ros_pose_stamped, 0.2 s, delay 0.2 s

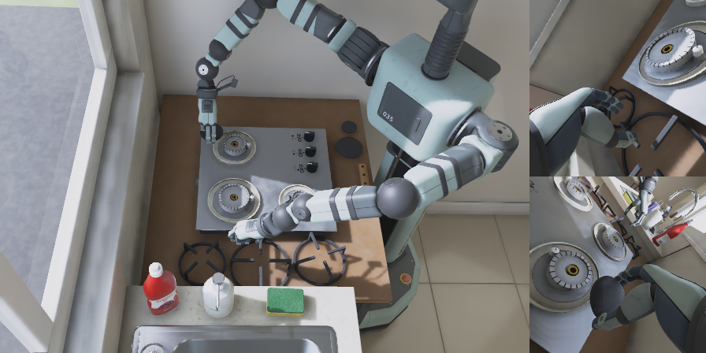R 395 -468 119, 1 0 -100, 64 77 0, 67, tips 12 -3 105, 20 77 105, 5 77 105, -8 36 47. L 553 -105 107, -2 0 -100, -64 77 1, 43, tips 13 -11 104, 20 -67 105, 5 -67 105, -8 -34 56. Base. Camera 1057 411 1429, -42 -40 -81, -75 66 6
right_pose: {position: {x: 0.3954, y: -0.4678, z: 0.1192}, orientation: {x: 0.340, y: 0.940, z: 0.000, w: 0.003}}
right_gripper: {position: 0.0675}
right_thumb: {thumb_x: 0.0125, thumb_y: -0.0031, thumb_z: 0.1047}
right_index: {index_x: 0.0198, index_y: 0.0771, index_z: 0.1051}
right_middle: {middle_x: 0.0050, middle_y: 0.0769, middle_z: 0.1053}
right_ring: {ring_x: -0.0082, ring_y: 0.0356, ring_z: 0.0472}
left_pose: {position: {x: 0.5530, y: -0.1053, z: 0.1066}, orientation: {x: 0.340, y: -0.940, z: -0.004, w: 0.011}}
left_gripper: {position: 0.0431}
left_thumb: {thumb_x: 0.0125, thumb_y: -0.0113, thumb_z: 0.1042}
left_index: {index_x: 0.0197, index_y: -0.0669, index_z: 0.1053}
left_middle: {middle_x: 0.0052, middle_y: -0.0671, middle_z: 0.1051}
left_ring: {ring_x: -0.0083, ring_y: -0.0339, ring_z: 0.0556}
base: {forward: 0.0000, left: 0.0000, turn_left: 0.000}

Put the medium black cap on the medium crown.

right_pose: {position: {x: 0.3432, y: -0.4196, z: 0.1173}, orientation: {x: 0.341, y: 0.940, z: -0.002, w: 0.000}}
right_gripper: {position: 0.0530}
right_thumb: {thumb_x: 0.0135, thumb_y: 0.0151, thumb_z: 0.1063}
right_index: {index_x: 0.0189, index_y: 0.0672, index_z: 0.1053}
right_middle: {middle_x: 0.0051, middle_y: 0.0682, middle_z: 0.1040}
right_ring: {ring_x: -0.0082, ring_y: 0.0357, ring_z: 0.0471}
left_pose: {position: {x: 0.5535, y: -0.1048, z: 0.1062}, orientation: {x: 0.340, y: -0.940, z: -0.004, w: 0.011}}
left_gripper: {position: 0.0434}
left_thumb: {thumb_x: 0.0125, thumb_y: -0.0115, thumb_z: 0.1042}
left_index: {index_x: 0.0196, index_y: -0.0679, index_z: 0.1053}
left_middle: {middle_x: 0.0051, middle_y: -0.0675, middle_z: 0.1051}
left_ring: {ring_x: -0.0088, ring_y: -0.0334, ring_z: 0.0557}
